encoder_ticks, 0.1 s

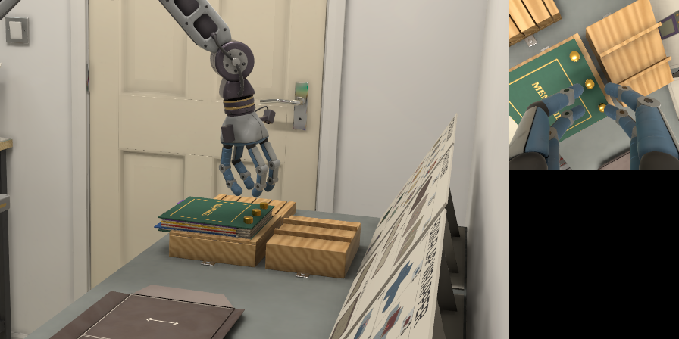R joints 62 37 101 1 30 52, 544 -547 956, 10 -17 -98, -43 -90 12, 30, tips 18 -23 146, 18 23 147, -18 23 146, -18 -23 146. Torso joints 461. Camera -889 -939 1304, 94 26 -21, 27 -96 4
2759,2468,3200,2057,2394,2640,30,18,-23,146,18,23,147,-18,23,146,-18,-23,146,461

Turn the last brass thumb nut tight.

2758,2379,3333,2053,2199,2643,29,18,-23,146,18,23,146,-18,22,146,-18,-23,146,461
